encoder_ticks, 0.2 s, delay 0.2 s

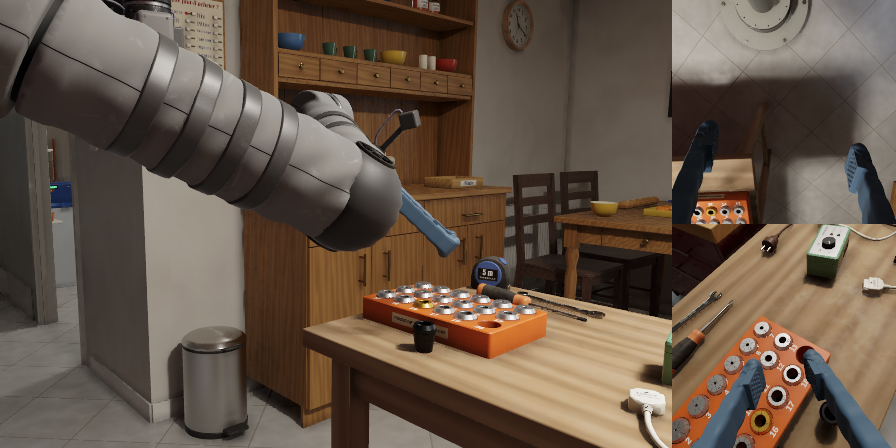R joints 60 24 -56 87 74 -152 -27, 674 -296 151, 39 -62 -68, -85 -52 0, 39. L joints 113 24 -91 110 -103 110 -153, 415 33 298, 0 0 -100, 38 92 0, 124. Camera -67 -685 286, 78 62 -14, 62 -78 1
2732,2325,1412,3033,2889,322,1738,39,3337,2323,1008,3296,878,3301,312,124

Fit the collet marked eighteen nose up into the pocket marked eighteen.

2733,2320,1426,3038,2913,296,1749,39,3337,2323,1008,3296,878,3301,312,124
